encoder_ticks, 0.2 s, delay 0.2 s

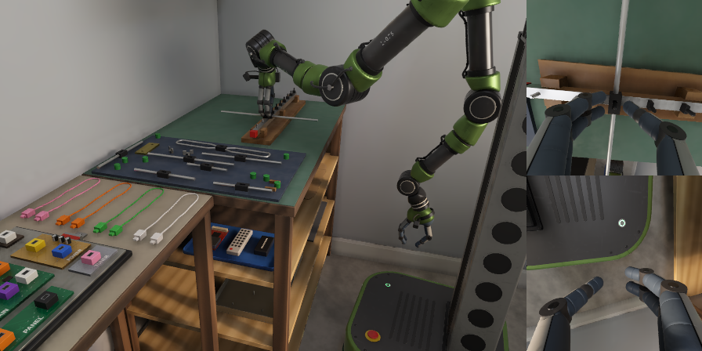R joints 0 -22 57 0 -69 0, 102 -222 415, 12 0 -99, 99 0 12, 30, tips 0 -24 146, 12 23 147, -12 23 147. L joints -25 38 69 32 -84 126, 635 -98 874, -1 1 -100, 14 -99 -1, 24, tips 0 21 146, 12 -20 147, -12 -20 147. Torso joints 566. Base. Camera 58 1133 1260, 39 -82 -42, -90 -43 0
2053,1801,2699,2044,1269,2044,30,0,-24,146,12,23,147,-12,23,147,1767,2481,2831,2418,1093,3484,24,0,21,146,12,-20,147,-12,-20,147,566,0,0,2048

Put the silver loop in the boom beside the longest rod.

2051,1801,2700,2045,1268,2045,30,0,-24,146,12,23,147,-12,23,147,1833,2477,2913,2450,985,3467,24,0,21,146,12,-19,147,-12,-20,147,566,0,0,2048
